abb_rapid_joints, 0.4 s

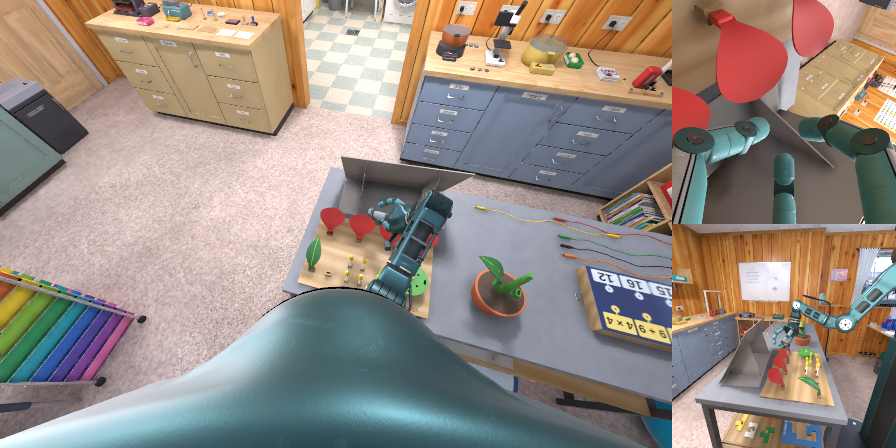R joints 31 25 87 17 -109 -61, 564 -120 157, 64 53 -56, 49 29 82, 30, tips 0 -23 153, 20 11 152, -20 12 152. Torso joints 799. Base. Camera 99 2 819, 53 2 -85, 3 -100 0
MoveAbsJ [30.8,25.2,86.8,17.2,-109.0,-60.9], vmax, fine, tool0;
g_MoveTo 29.5;
Set_thumb [0.0,-23.3,152.6];
Set_index [19.8,11.4,152.3];
Set_middle [-19.9,11.5,152.1];
Set_torso [798.8];
Set_base [0.0,0.0,0.0];

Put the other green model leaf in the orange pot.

MoveAbsJ [28.9,23.7,87.3,20.4,-108.4,-76.2], vmax, fine, tool0;
g_MoveTo 30.0;
Set_thumb [0.0,-23.3,152.1];
Set_index [20.9,11.6,151.8];
Set_middle [-20.1,11.4,152.1];
